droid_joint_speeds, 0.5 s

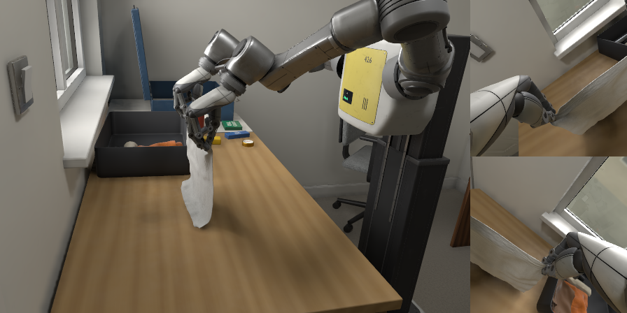R joints 67 37 -55 115 45 -98 75, 649 -47 239, -3 0 -100, 100 6 -3, 0, tips 18 50 134, 30 57 137, 7 52 135, -11 46 60. L joints 106 68 -112 124 58 -53 91, 643 200 240, -4 0 -100, -100 2 4, 0, tips 17 -44 135, 21 -54 136, 7 -48 134, -11 -46 60. Torso joints 697. Base. Camera 791 1065 551, -24 -90 -36, -97 23 5

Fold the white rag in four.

[-0.11, 0.01, -0.03, 0.18, -0.01, -0.06, 0.11, 1.00, 0.000, 0.000, 0.000, 0.000, 0.000, 0.000, 0.000, 0.000, 0.000, 0.000, 0.000, 0.000, -0.07, 0.03, -0.05, 0.17, -0.12, -0.04, 0.14, 1.00, 0.000, 0.000, 0.000, 0.000, 0.000, 0.000, 0.000, 0.000, 0.000, 0.000, 0.000, 0.000, 0.000, 0.000, 0.000, 0.000]
